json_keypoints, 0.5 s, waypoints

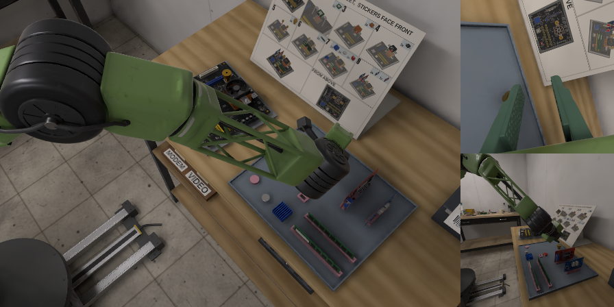R 1192 -133 69, 53 58 -62, 64 20 74, 36. Base. Camera 840 -574 850, 10 53 -84, 95 -30 -8
{"arm": {"points": [1127.7, -201.8, 143.7, 1173.8, -138.6, 48.5, 1209.9, -127.0, 90.4]}, "base": [0.0, 0.0, 0.000]}

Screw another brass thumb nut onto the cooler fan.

{"arm": {"points": [1142.8, -201.5, 156.0, 1182.0, -151.4, 50.5, 1196.3, -112.9, 89.2]}}
